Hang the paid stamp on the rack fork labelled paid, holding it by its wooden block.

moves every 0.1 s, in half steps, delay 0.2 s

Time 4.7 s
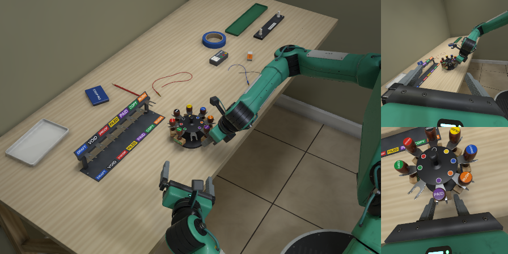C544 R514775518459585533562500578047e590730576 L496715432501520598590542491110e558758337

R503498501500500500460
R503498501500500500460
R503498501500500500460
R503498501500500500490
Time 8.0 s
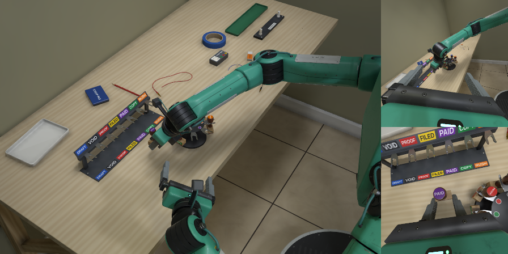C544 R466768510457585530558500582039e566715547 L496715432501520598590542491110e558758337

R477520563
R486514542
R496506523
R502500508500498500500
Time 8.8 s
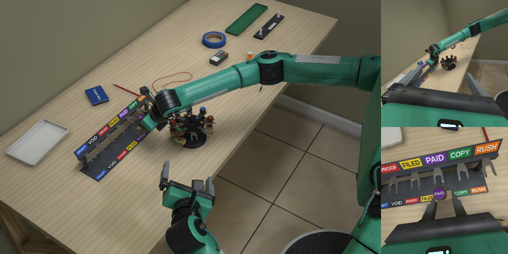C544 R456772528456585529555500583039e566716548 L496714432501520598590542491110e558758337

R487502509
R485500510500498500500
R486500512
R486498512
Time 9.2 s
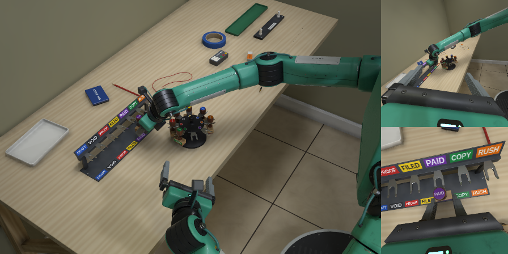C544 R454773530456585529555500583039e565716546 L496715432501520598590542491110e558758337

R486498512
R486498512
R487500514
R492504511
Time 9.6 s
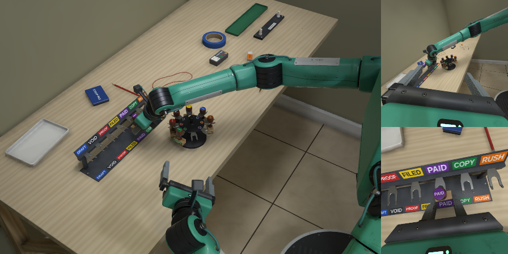C544 R450773532456585529554500584039e564716542 L496714432501520598590542491110e558758337

R498506505
R502504504
hold
hold
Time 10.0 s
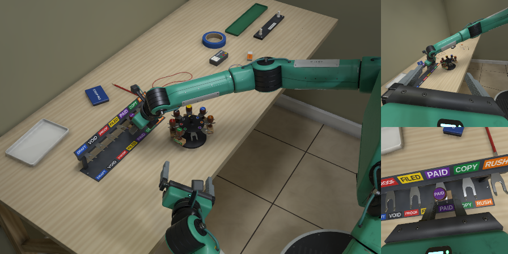C544 R447774533456585529555500584039e562716538 L496714432501520598590542491110e558758337

R504500503500500500517
hold
hold
R504498500
R506494499
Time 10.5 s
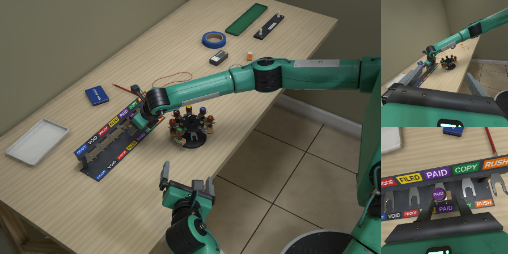C544 R448775534456585529555499584056e562716538 L496715432501520598590542491110e558758337

R515476494
R525456487
R534432479
R543416474498500501500
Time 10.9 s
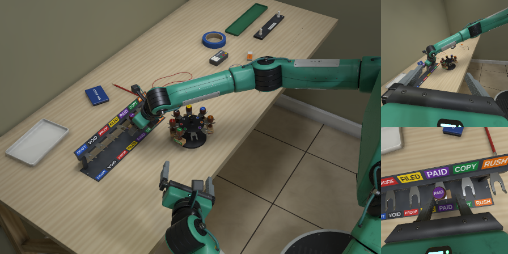C544 R449772533456585529555500584056e564714543 L496715432501520598590542491110e558758337

R545412473
R541422475
R532440480
R522460486
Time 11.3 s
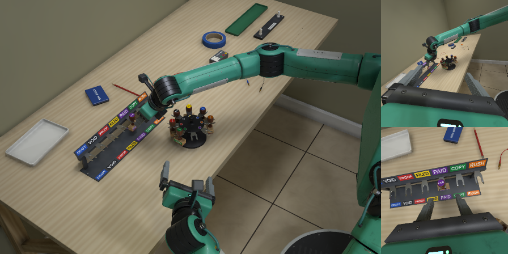C544 R457757528455585529555500584056e566709551 L496714432501520598590542491110e558758337

R511480496
hold
R503498501
hold
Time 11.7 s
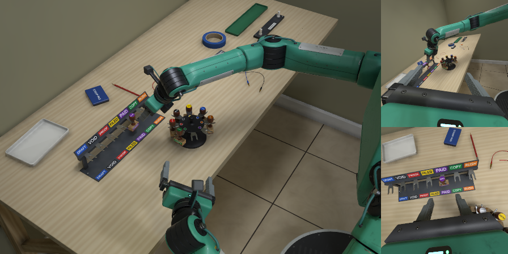C544 R461748525456585529555500584056e567705554 L496715432501520598590542491110e558758337

hold
hold
hold
hold
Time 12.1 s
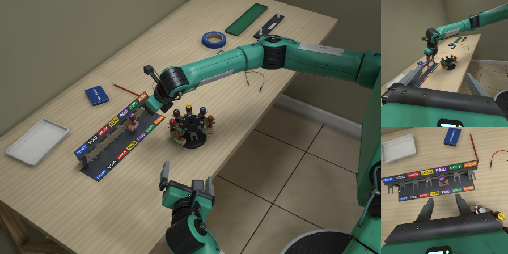C544 R461748525456585529555500584056e567705554 L496714432501520598590542491110e558758337

hold
hold
hold
hold
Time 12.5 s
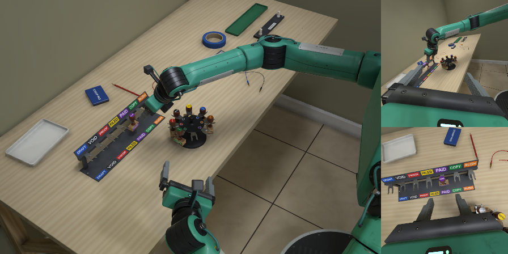C544 R461748525456585529555500584056e567705554 L496714432501520598590542491110e558758337

done
